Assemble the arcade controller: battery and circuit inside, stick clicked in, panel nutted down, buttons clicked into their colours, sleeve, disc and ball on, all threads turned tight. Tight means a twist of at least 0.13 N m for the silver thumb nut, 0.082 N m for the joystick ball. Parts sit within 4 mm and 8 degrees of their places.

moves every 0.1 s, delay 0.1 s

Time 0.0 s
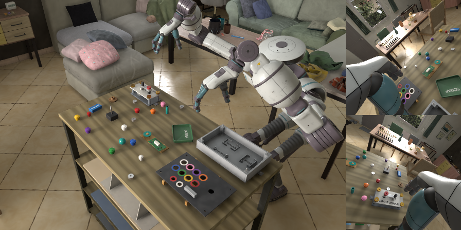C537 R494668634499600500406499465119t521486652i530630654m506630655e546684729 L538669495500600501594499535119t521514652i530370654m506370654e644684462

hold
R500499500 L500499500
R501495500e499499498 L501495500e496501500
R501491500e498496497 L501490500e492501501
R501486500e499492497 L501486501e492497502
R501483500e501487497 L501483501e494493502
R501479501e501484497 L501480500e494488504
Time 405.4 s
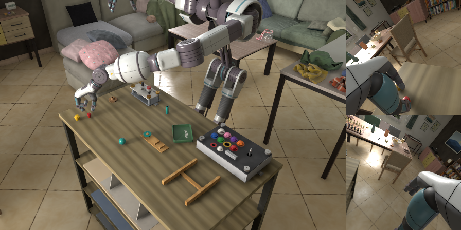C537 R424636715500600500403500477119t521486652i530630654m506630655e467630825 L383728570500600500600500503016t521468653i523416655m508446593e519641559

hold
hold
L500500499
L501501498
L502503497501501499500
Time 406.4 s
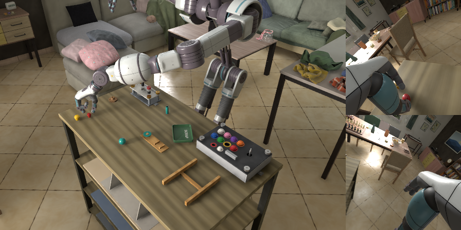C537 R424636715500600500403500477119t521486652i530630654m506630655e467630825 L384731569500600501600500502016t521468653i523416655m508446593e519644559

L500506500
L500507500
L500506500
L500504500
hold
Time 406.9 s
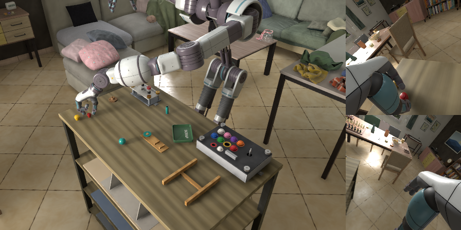C537 R424636715500600500403500477119t521486652i530630654m506630655e467630825 L384734569500600501600500502016t521468653i523416655m508446593e519646560

hold
hold
L500499500t500496500i500503500
L500499499499499501500t500494500i500505500
Lt500494500i501506500
L501500500t500495500i501506500
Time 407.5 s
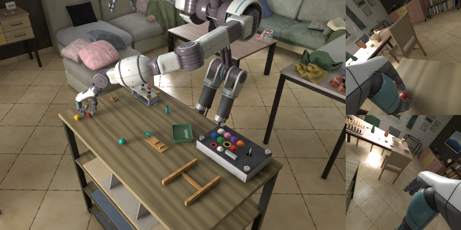C537 R424636715500600500403500477119t521486652i530630654m506630655e467630825 L384734569500600500600500503009t522463653i523420655m508446593e519645559

Lt500496500i501506500
Lt500496500i501506500
Lt500498499i500503499
Lt500494498i500506498m500500497
Lt501491497i501508497m500501496
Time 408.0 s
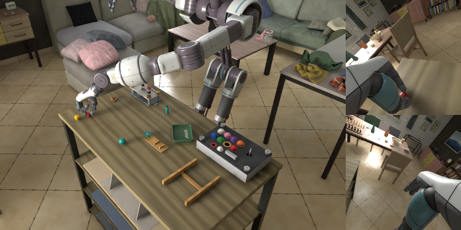C537 R424636715500600500403500477119t521486652i530630654m506630655e467630825 L384734569499600500600501503006t521461654i524424655m508446593e519645559

Lt501490497
L500498500t501489497i501510497m500500496
L500490500m500500496
L503480499m500500496e504485495
L514471495m500500496e515476485
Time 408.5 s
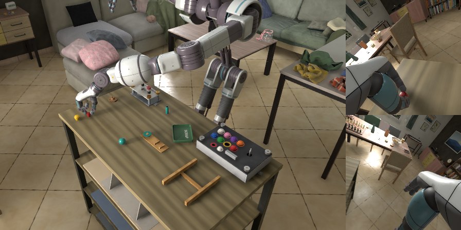C537 R424636715500600500403500477119t521486652i530630654m506630655e467630825 L384730569499600500600501503004t521460653i524425655m509446586e520643558

L527468489e527472476
L540473482m500500496e538475468
L548478479m500500496e545478467
L552486477501499499500i502510497e548483468
L553488477m500499498e551485471
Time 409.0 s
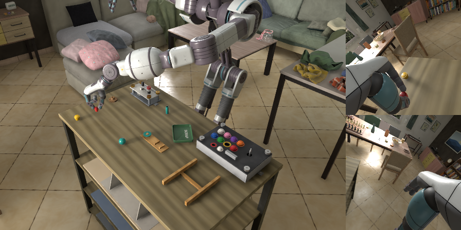C537 R424636715500600500403500477119t521486652i530630654m506630655e467630825 L403718561499600499600501504004t521460653i524425655m509446580e538630544

L554494477501499499500e551490473
L554495477e552491476
L553495476501499499500e552493479
L553495476e552493482
L554496476500499499500e553495484
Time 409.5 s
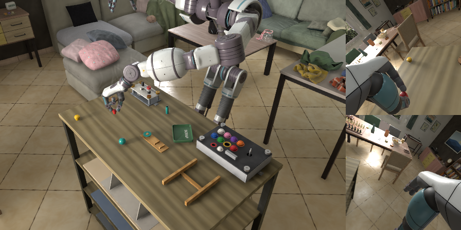C537 R424636715500600500403500477119t521486652i530630654m506630655e467630825 L429715549499600500600501505004t521460653i524425655m509445579e564626532

L554497477500499499500e555497486
L554497477e554497489
L553497477501499499500e554497492
L553495476e554498494
L553496477500499499500e554498497
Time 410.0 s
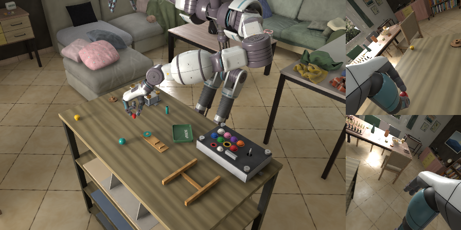C537 R424636715500600500403500477119t521486652i530630654m506630655e467630825 L455712537499600500600501507004t521460653i524425655m509445579e591624526

L553497477500498499500e554500499
L552495477e554500502
L553498477e552504503
L553496477501499500500t503489497i501510497m500499499e553503506
L553496477e552504508
